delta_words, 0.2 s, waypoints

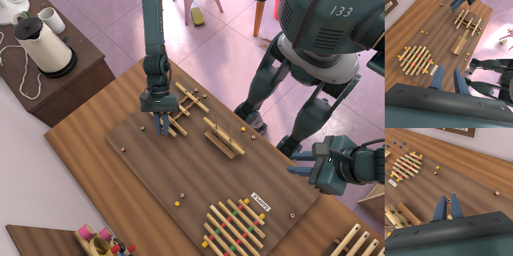R -174 755 333, -2 71 -70, -100 0 4, 12. L 178 606 173, -50 82 28, 48 0 88, 25. Base. Camera 1721, -9 91 41, 99 10 0

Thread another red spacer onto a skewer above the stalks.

R right 20 up 10 ccw 1 close 12 L up 1 tipleft 1 B499500500
